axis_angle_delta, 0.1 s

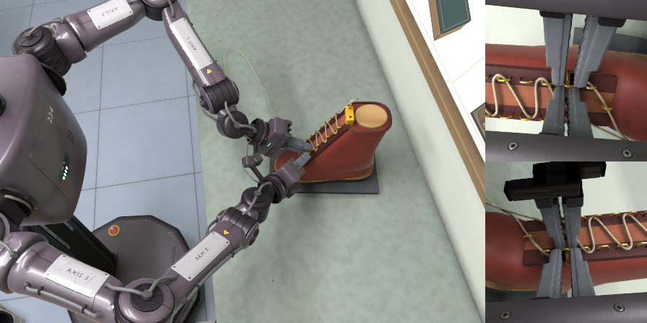R 659 69 142, 61 73 -31, 49 -4 87, 9. L 668 103 139, 87 -9 -48, -48 4 -87, 3. Base. Camera 565 -500 1103, -5 51 -86, 100 -3 -8

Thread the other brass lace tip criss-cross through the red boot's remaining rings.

right position: 0.3 0.4 -0.3; gripper: 0.9
left position: 0.0 0.0 -0.1; rotation: -0.45 0.62 -0.65 0.2; gripper: 0.0
base: 0.0 0.0 0.0
